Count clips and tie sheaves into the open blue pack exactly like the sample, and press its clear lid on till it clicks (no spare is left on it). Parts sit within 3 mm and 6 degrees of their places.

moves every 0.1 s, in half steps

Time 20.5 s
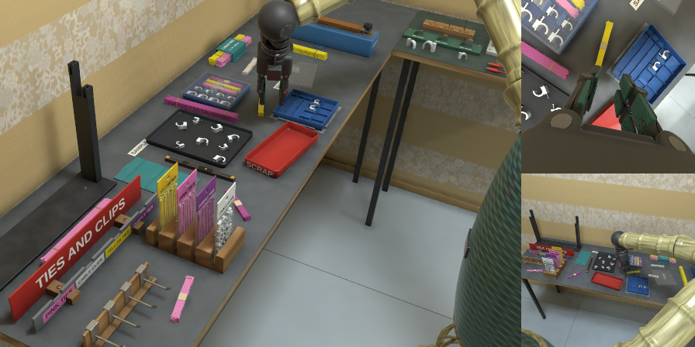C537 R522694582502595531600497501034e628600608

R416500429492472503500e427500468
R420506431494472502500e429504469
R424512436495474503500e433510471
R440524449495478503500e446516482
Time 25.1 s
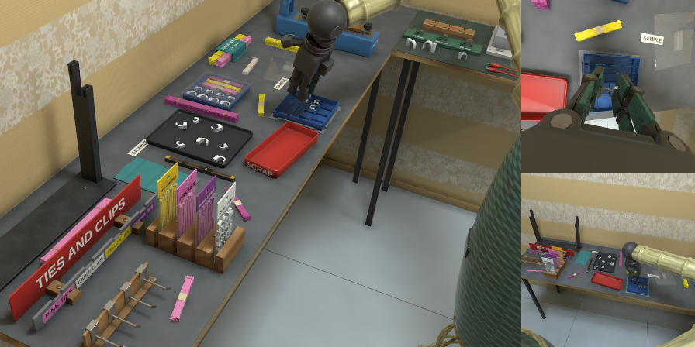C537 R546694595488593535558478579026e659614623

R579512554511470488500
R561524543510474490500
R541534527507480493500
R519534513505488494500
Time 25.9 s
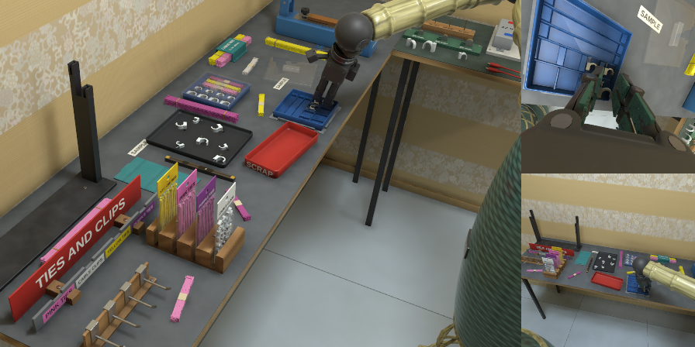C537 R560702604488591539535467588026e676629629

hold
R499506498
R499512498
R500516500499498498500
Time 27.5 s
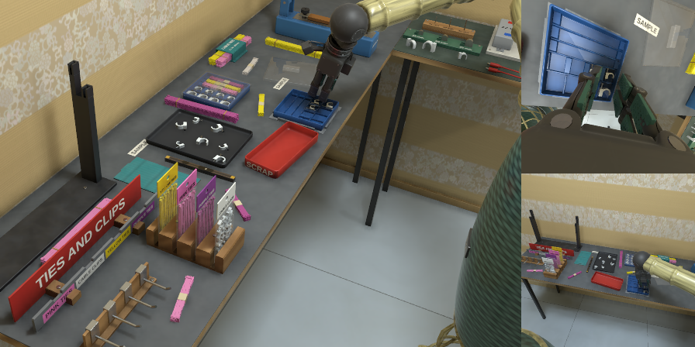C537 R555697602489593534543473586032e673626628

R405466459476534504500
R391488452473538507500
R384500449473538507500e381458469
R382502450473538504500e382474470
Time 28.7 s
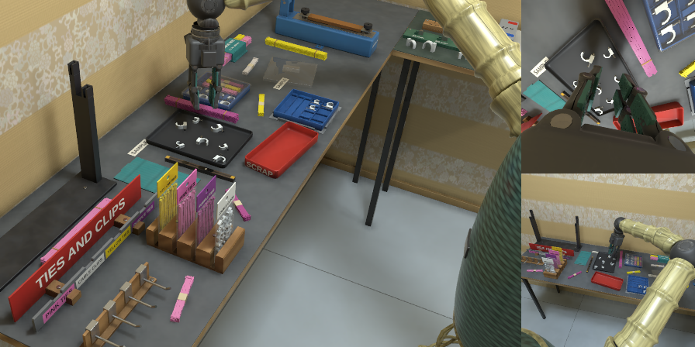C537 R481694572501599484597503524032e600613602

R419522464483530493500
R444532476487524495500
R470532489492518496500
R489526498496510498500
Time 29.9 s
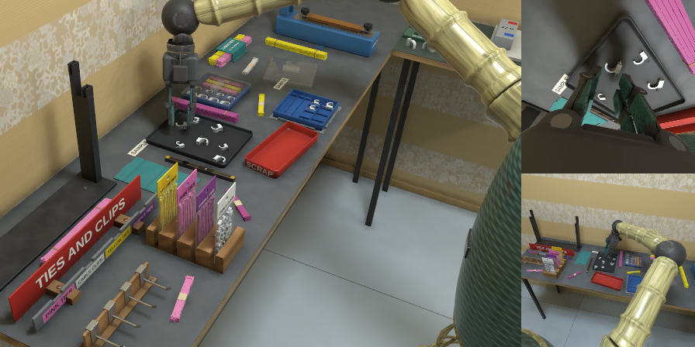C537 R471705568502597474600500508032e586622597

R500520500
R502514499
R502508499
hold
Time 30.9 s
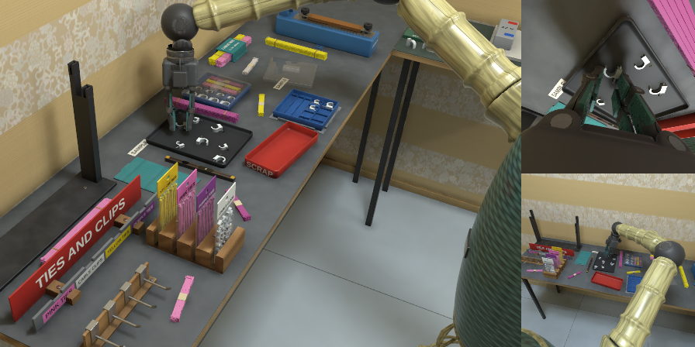C537 R471708568502597474600500508026e585623597

R502498499500500500504
hold
hold
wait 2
R500478500501502502500
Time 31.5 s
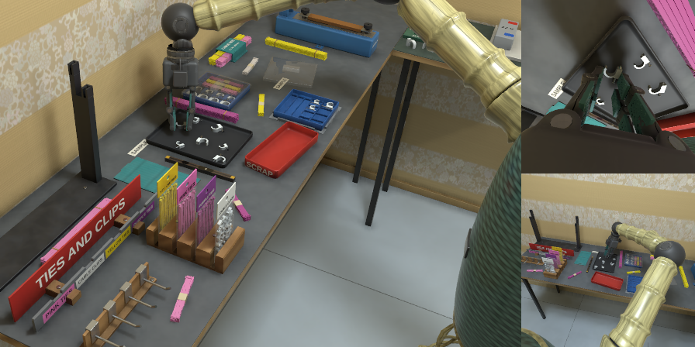C537 R471707568502597474600500508026e585623597

R506454501503508500500
R531438510508528497500e539454507
R561440521513550494500
R589460533514562492500
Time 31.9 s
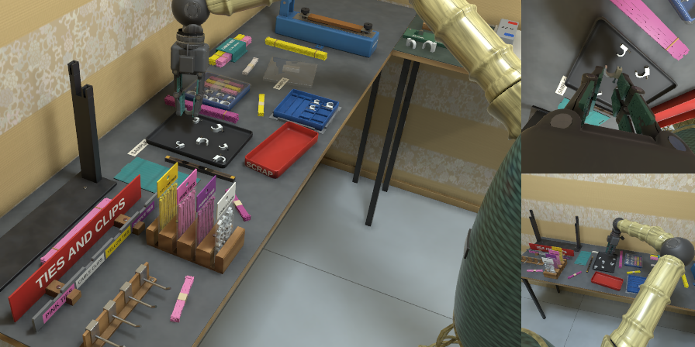C537 R477696570499598480599498486026e594613598

R605482539515568494500
R615496542515570494500e606432519
R617498542515572497500e605436514
R615498542514572500500e604438506
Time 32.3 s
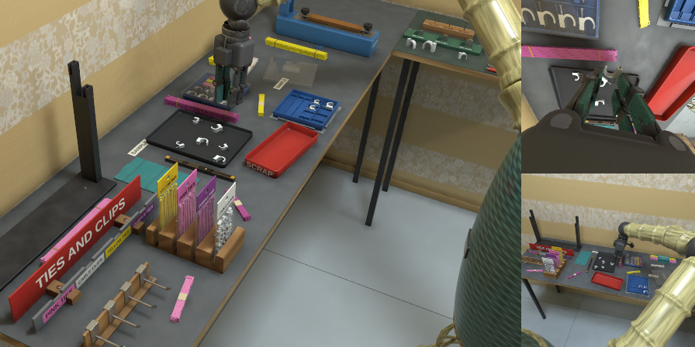C537 R501694579494599492579500438026e617597602

R615498542513570501500
R616500541512570504500
R615500542512570506500
R615498542511572509500e600442472
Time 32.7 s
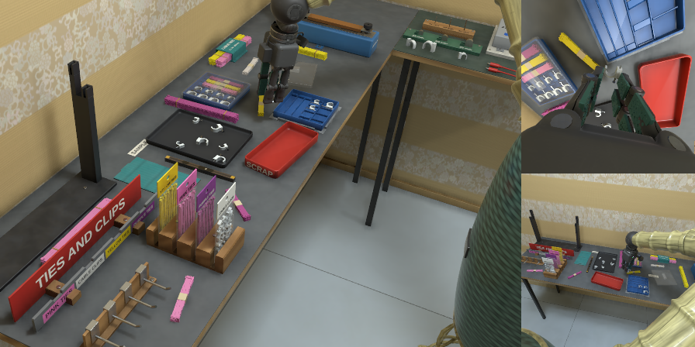C537 R527694588489599505536509407026e640584600

R613498540510572510500
R612504541508568511500
R600508538506562513500e571448451
R577522529506554513500e538458454
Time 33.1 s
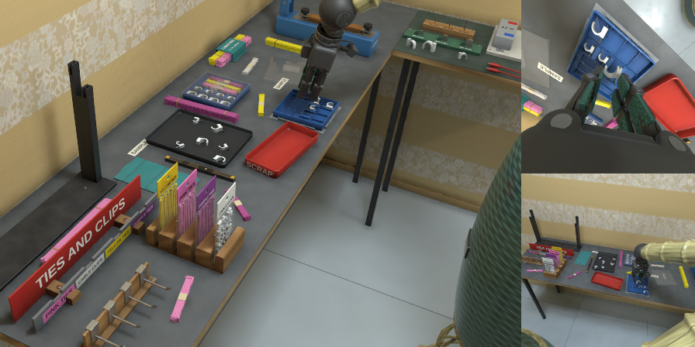C537 R550695596484597517485514402026e660573591

R553534519505542511500
R527536511503528508500
R509524503502518503500
R503512500
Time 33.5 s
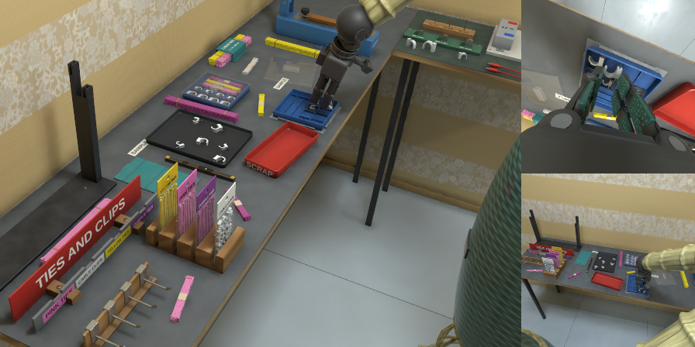C537 R558702598483596523462515409026e658567584

R500504500500502500500
hold
hold
hold
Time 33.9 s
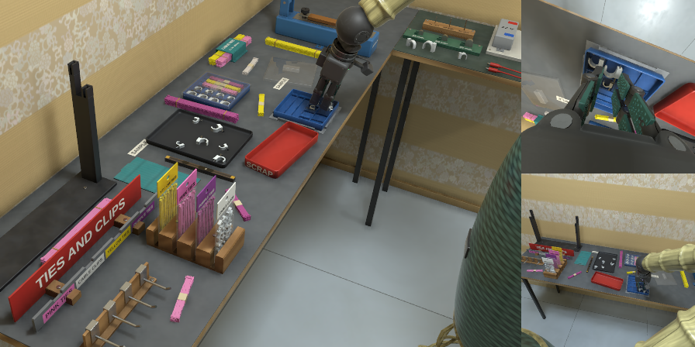C537 R558703599483596523461515409026e658567584

hold
R497506500501500502500
R494514499502500503500
R494514499
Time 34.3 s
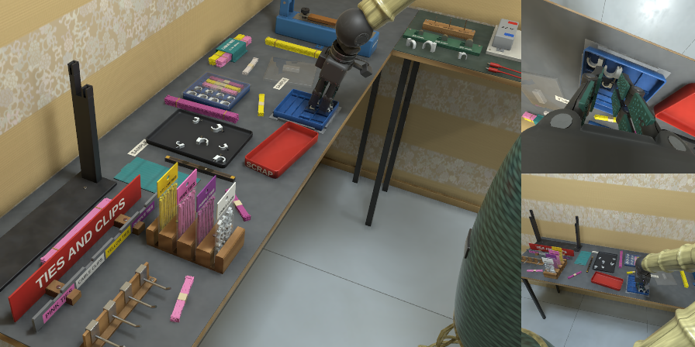C537 R557704599482595524461515409026e656567583

R497510500
R500508500
R502506499501500502510
R500502497500500500506
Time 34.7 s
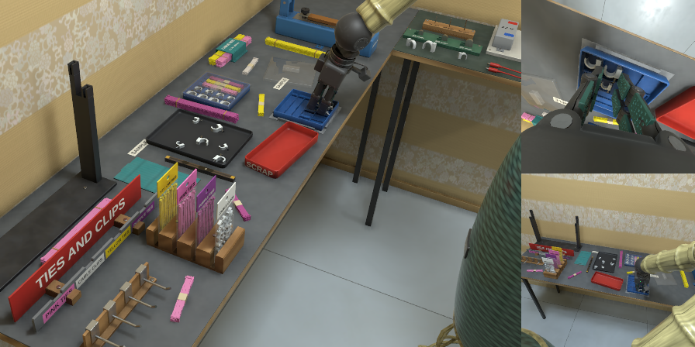C537 R557706599481595524461515409032e653566583

hold
R500500500500500500500
hold
hold
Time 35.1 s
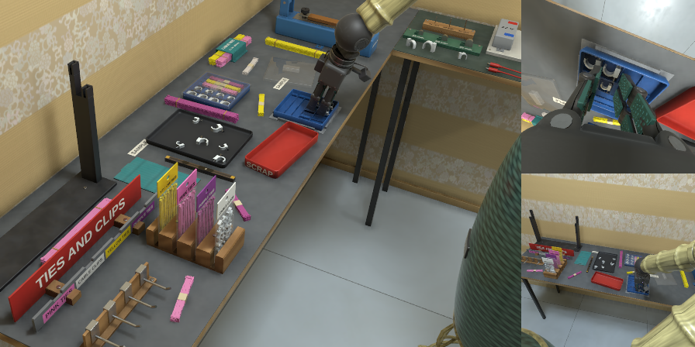C537 R557706598481595524461515409032e653566583

R499478498502498499500e518500505
R492456496500496497495
R470442482501486492500
R441444468503476483500
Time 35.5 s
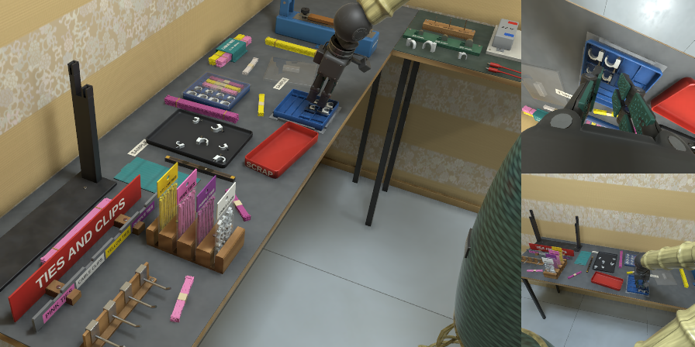C537 R554698597483596524466517407027e657566583

R414466453502470479500e427512504
R398488444500468478500e397520503
R392498439500466478500e382524495
R392500439500466478500e383528489
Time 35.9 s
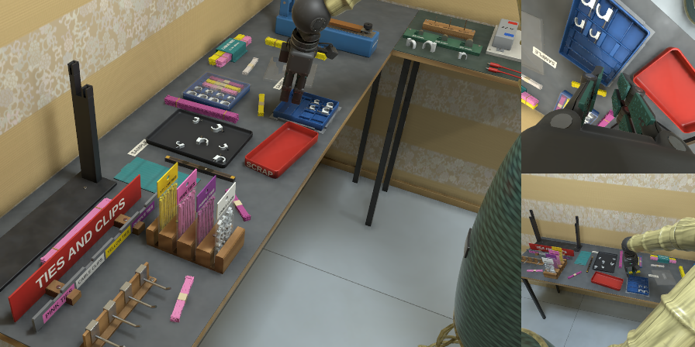C537 R533694586493597522492521403027e637569583

R392500439498466480500e383532486
R390502440496466481500e385536482
R393502441496466481500e387540479
R393500441496466481500e390546472
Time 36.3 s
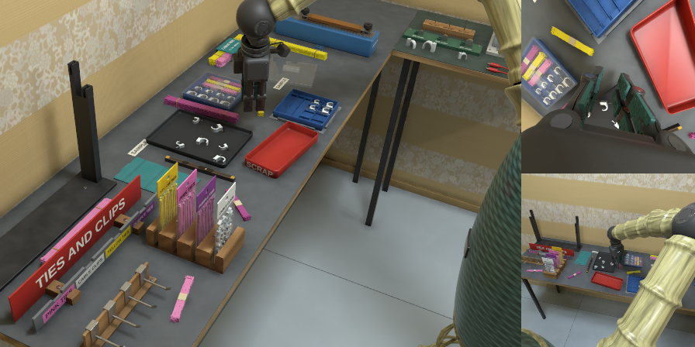C537 R510694573504598520520518404027e611577579

R392500439495466482500e389550467
R393502441493466483500e394554464
R398506444493468483500e398558462
R406512446493470483500e403562458
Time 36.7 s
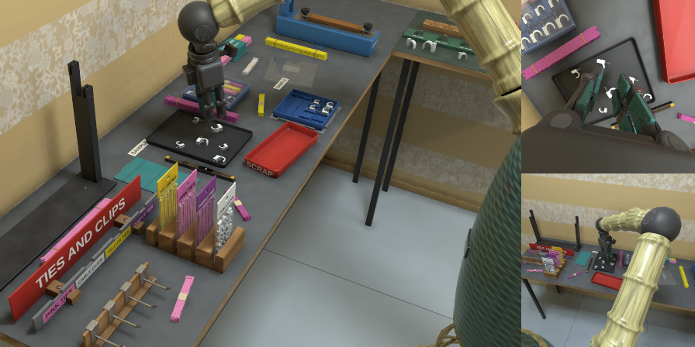C537 R486694560514598517546509411027e587589571

R428528460495474486500e423558466
R453538474496480491500
R478536489497486495500
R493526497498492497500
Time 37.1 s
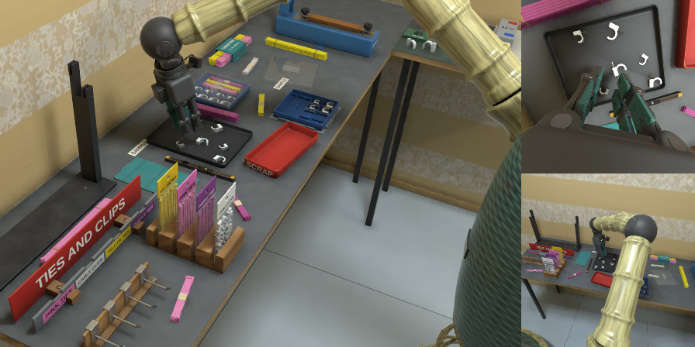C537 R475701554520597516560501420027e573600565

R500512500
hold
R500500500
hold
hold
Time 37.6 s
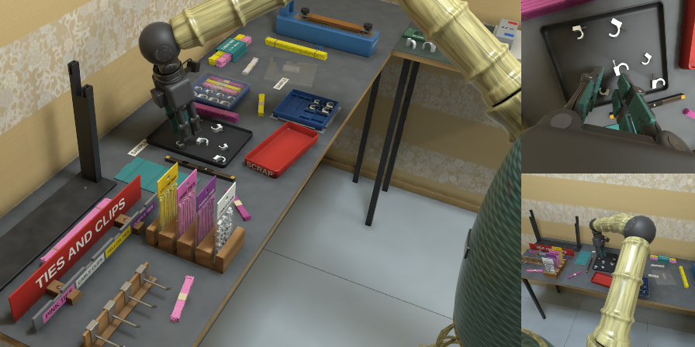C537 R475703554521597516561500420027e572601565

hold
hold
R501500502
hold
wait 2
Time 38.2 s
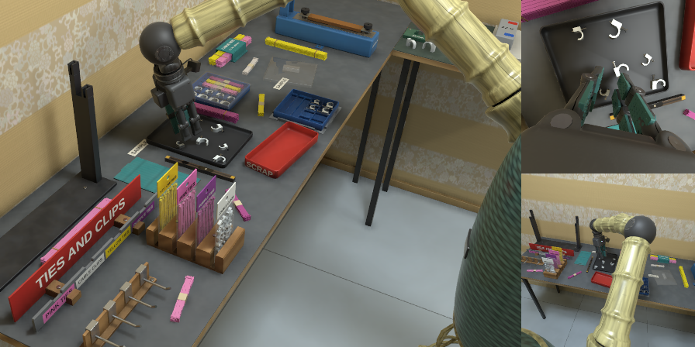C537 R475703554521597516561500420027e572601566

R500508497500504500500
R500518497500508500500
R499522498500508500500
R499518498
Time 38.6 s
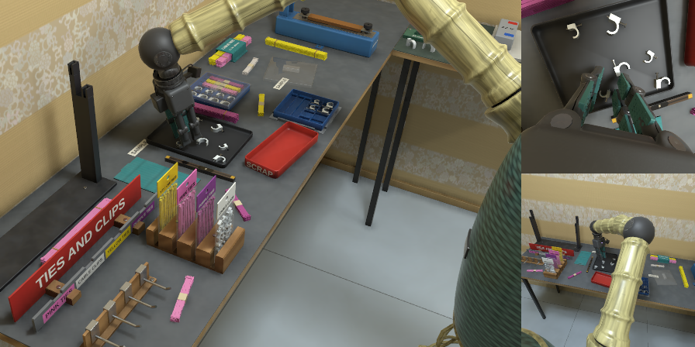C537 R475706554521597515557500418027e571603565

R499512498498502501500
R500506500
R500502500
hold
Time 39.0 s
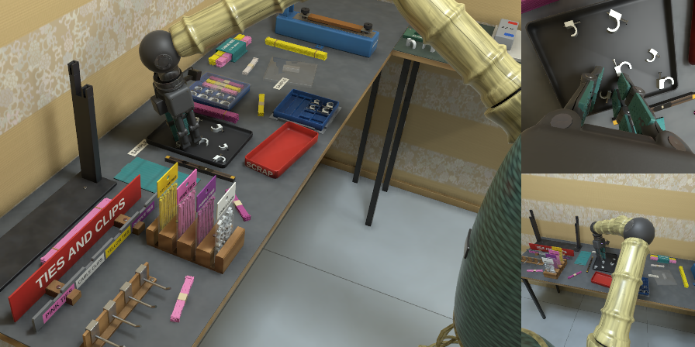C537 R475708554521597514556500417027e571603566

R502498499500500500486
R500500500
R500500500
hold
hold
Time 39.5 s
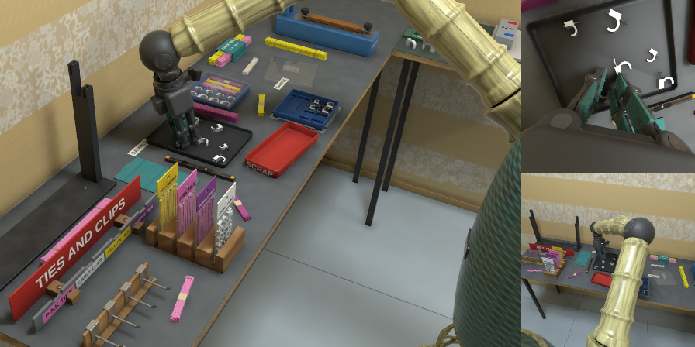C537 R475708554521597514556500417019e571603566

R500500500500500500493
R500500500500500500504
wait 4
R502478499
R506456501502504499500
R524438510501514502500e532466512
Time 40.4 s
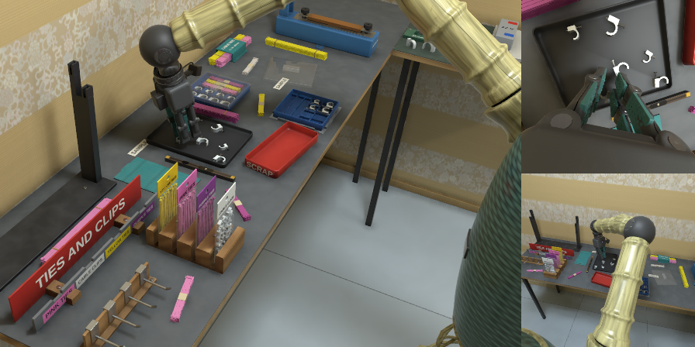C537 R475703554521597514555500417019e572601565

R548438523501526502500e553456527
R576454539501532502500e572450540
R596478547501534502500e582452548
R605494553503536500500e588456549
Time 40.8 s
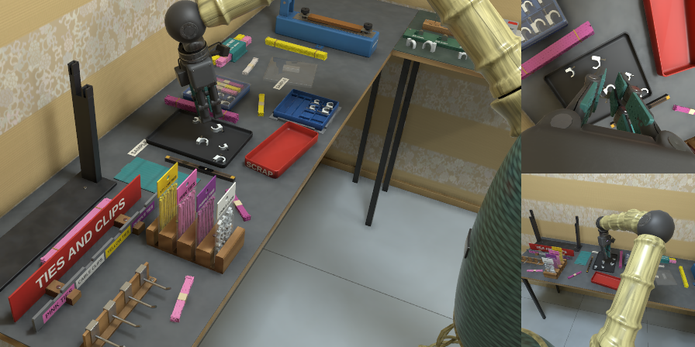C537 R490694561522597510536502407019e587591573

R607498555503536500500e588462546
R605498553503536500500e589466543
R606498550503536500500e588470539
R607500552502536499500e590472537
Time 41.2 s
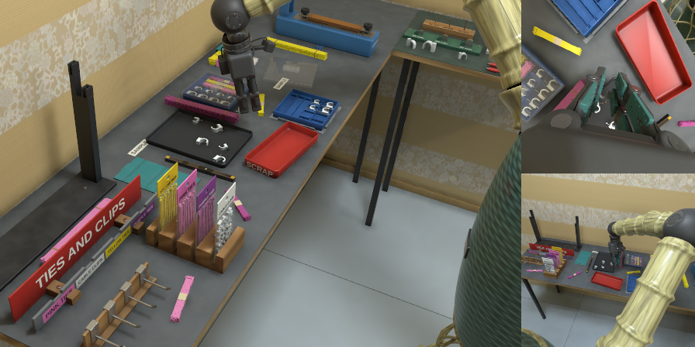C537 R513693573522597506510504401019e607583582

R605500553502534499500e589476533
R605500553503534498500e591478529
R604500552503536498500e590482527
R602506551503534498500e585486524
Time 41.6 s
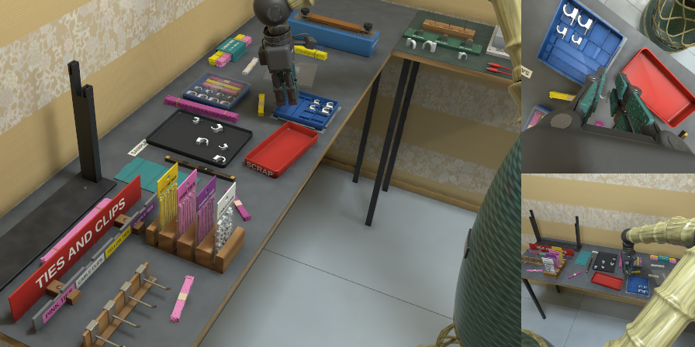C537 R536694584523597501483506402019e627578589

R594514547503532498500e574492519
R570528534503528498500e546500514
R545538522502520496500e517504510
R520538511502514496500e495506506
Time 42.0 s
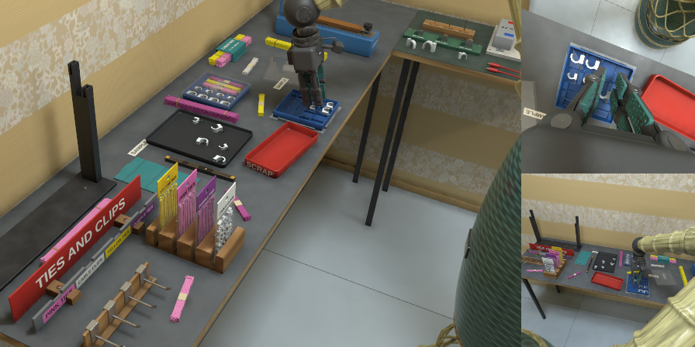C537 R552699592525597498464507407019e639578593

R507528503502510499500
R503514500
hold
hold
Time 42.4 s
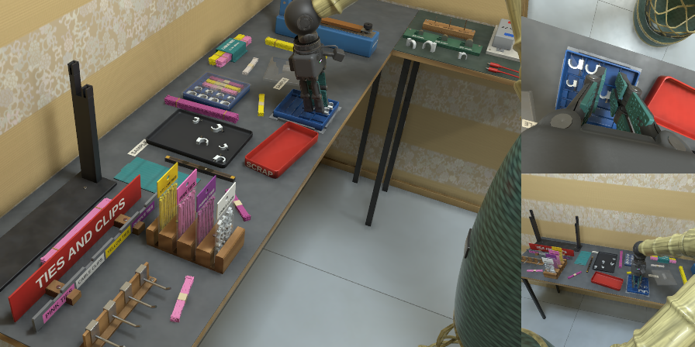C537 R553703592525597498460508409019e638578594

R499498498
hold
hold
R499498498
hold
hold
R499500498
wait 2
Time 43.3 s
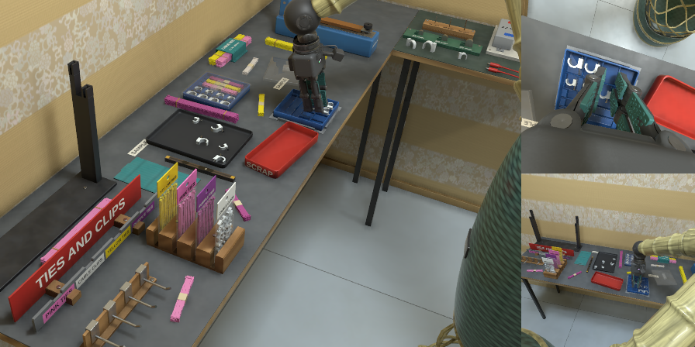C537 R553703592525597498460508409019e637578593

R502506499
R503512498
R503514498502502499500
R502512499
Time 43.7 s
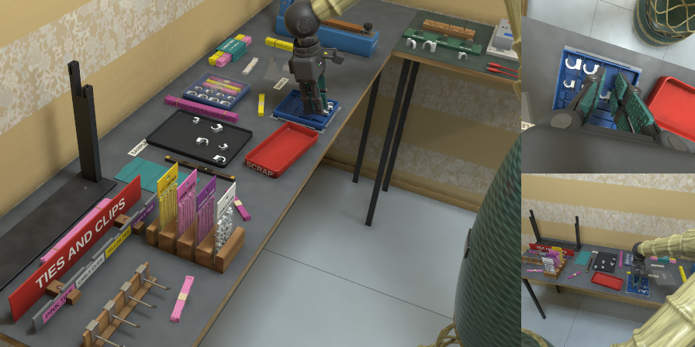C537 R553705592525597498460508409019e636579593

R500508500
R500506500500500500510
R500502500500500500506
hold
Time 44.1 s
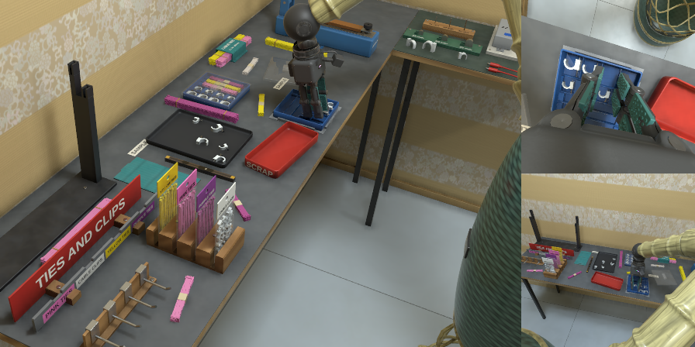C537 R553707592525597498459509409025e635579593

hold
hold
hold
R499480498
R497460495500496503506e523490498
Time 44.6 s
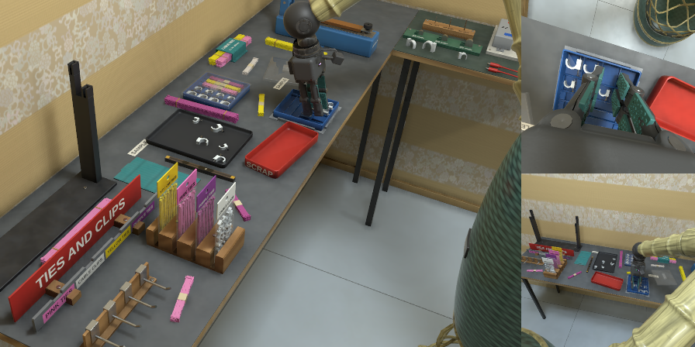C537 R553704592525597498460509409025e636578593

R477444482497486509500e528494502
R455444468493478515500
R432462452491472519500
R416482439489470520500
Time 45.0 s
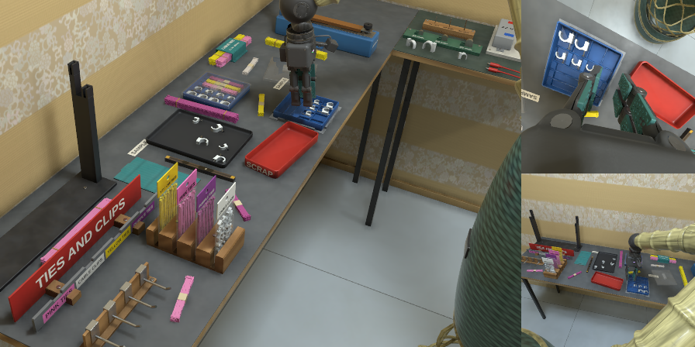C537 R541694584514599497476500403031e639578593

R410496434492468520500e457518505
R408500435493468522500e455520505
R410502434494468523500e452520502
R410500434494468523500e450518498
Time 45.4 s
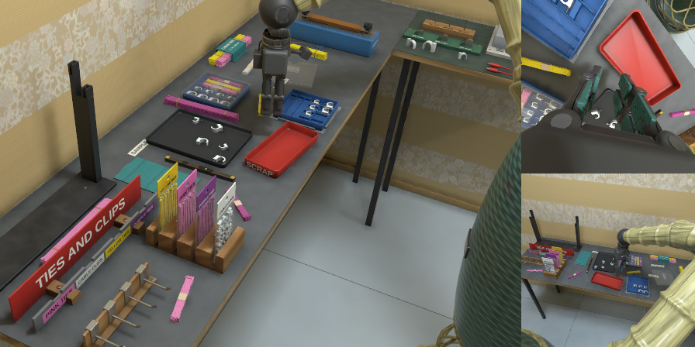C537 R522694570500600494500494400031e629581593

R410500434497468524500e448518495
R407502433497468524500e445520492
R411508435499468523500e444522490
R418516442500470522500e447522491
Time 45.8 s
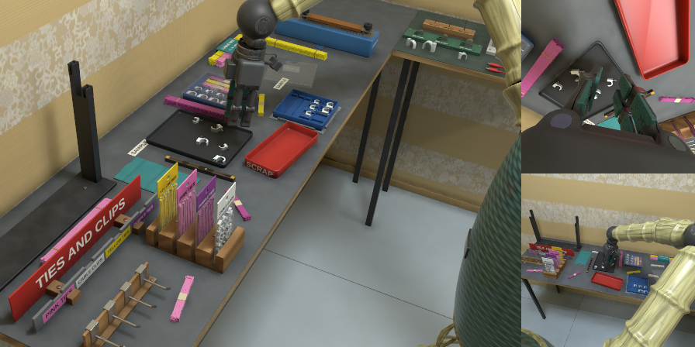C537 R502695556486599492525496403031e616585591

R439526457501476519500e458520495
R459536470500482517500
R481536484499488513500
R494526495500492507500
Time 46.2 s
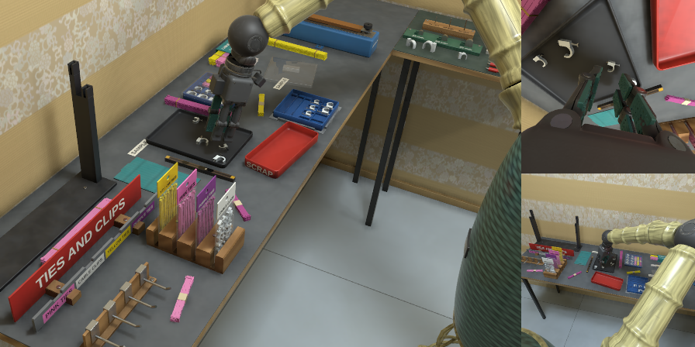C537 R494701551477597490537499407031e609589590

R500514500501496504500
hold
hold
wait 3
R500502500
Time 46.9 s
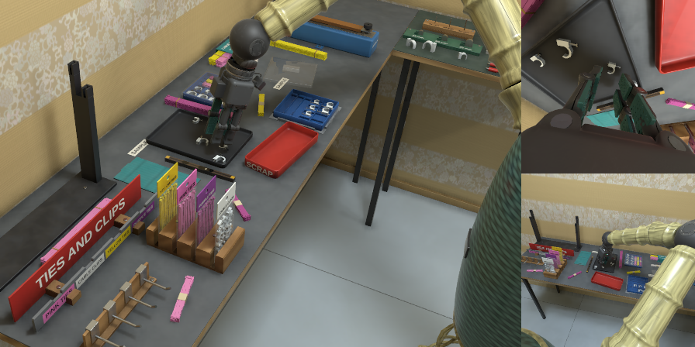C537 R494703551476597490538500408031e608590591

hold
R500500500
hold
hold
R500510497
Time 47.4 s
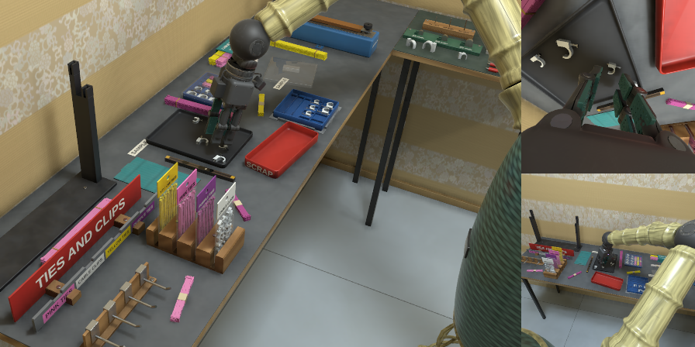C537 R494703551476597490538500408031e608590591

R500520497502498499500
R500522497
R499518498
R500510500
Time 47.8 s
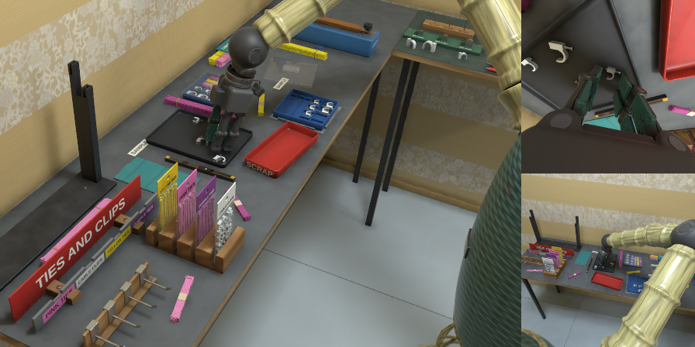C537 R494707551477597490539500408031e606591590

R500506500
hold
R500500497500500500486
hold
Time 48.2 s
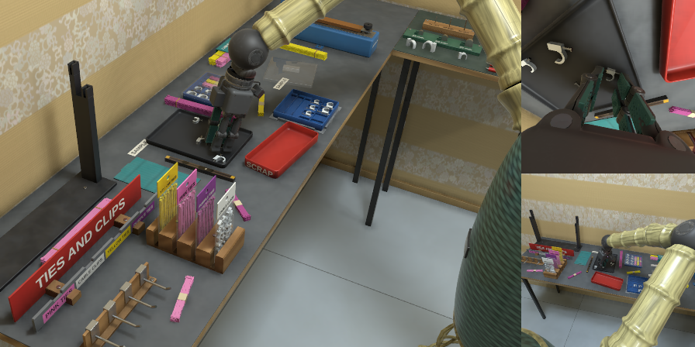C537 R494708550476597490539500408024e606591590

R500500500
hold
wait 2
R500480500500502500500
R503460500499506498500e518490502
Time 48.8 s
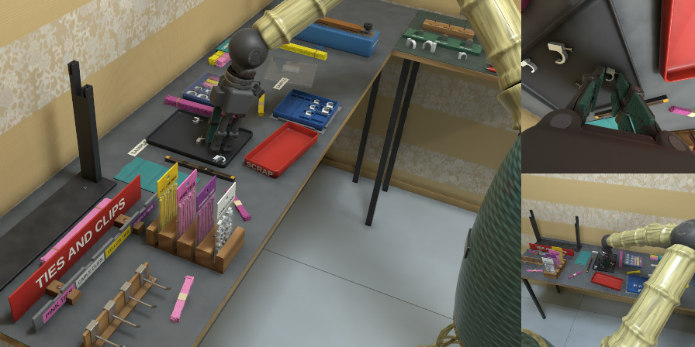C537 R494707551476597490538500408024e606590590

R511448505498526494500e522474490
R519450513498546490500e524456471
R533458526496558488500
R547470536498562487500
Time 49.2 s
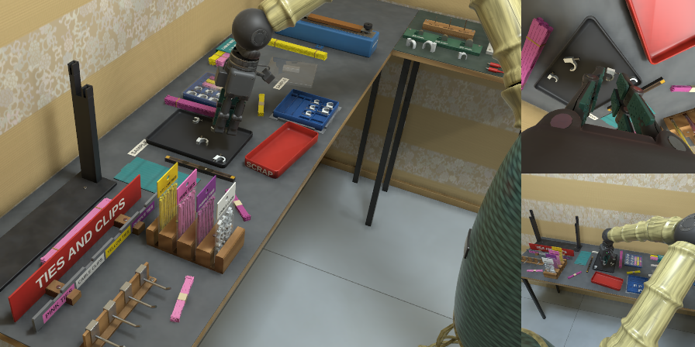C537 R499696554480598494509496400024e612582586

R555482540499564488500
R556494542499564488500
R559498542500566490500e526456460
R559500542503566491500e522458458
